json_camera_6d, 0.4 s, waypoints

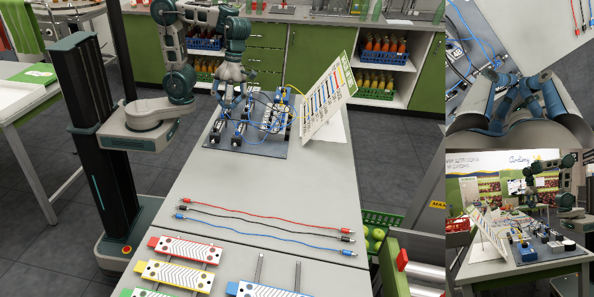R 14 -159 1128, -13 88 45, -99 -11 -6, 10, tips 0 -19 155, 11 0 152, 0 10 152, -18 0 155. Base. Camera 1584, -1 -81 -59
{"arm": {"position": [0.014, -0.159, 1.128], "rotation": [0.001, 0.458, -0.889, -0.992, -0.113, -0.060], "gripper": 0.010, "thumb": [0.000, -0.019, 0.155], "index": [0.011, 0.000, 0.152], "middle": [0.000, 0.010, 0.152], "ring": [-0.018, 0.000, 0.155]}, "base": [0.000, 0.000, 0.000]}

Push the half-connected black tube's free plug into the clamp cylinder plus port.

{"arm": {"position": [0.031, -0.192, 1.156], "rotation": [0.035, 0.597, -0.801, -0.999, 0.036, -0.016], "gripper": 0.000, "thumb": [0.000, -0.010, 0.152], "index": [0.005, 0.000, 0.148], "middle": [0.000, 0.005, 0.149], "ring": [-0.003, 0.000, 0.148]}, "base": [0.000, 0.000, 0.000]}
